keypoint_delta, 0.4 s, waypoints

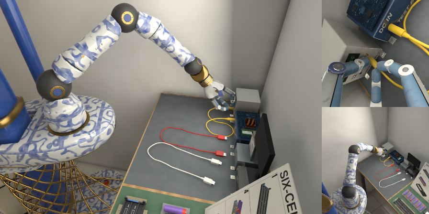R 281 608 774, 65 74 -16, -72 67 17, 13, tips 0 -21 147, 8 7 144, -8 7 144. Base. Camera 651, -2 62 79, 100 4 0

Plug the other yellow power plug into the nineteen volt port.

R496502501492508501511491496i486492491m515491491 B500500500
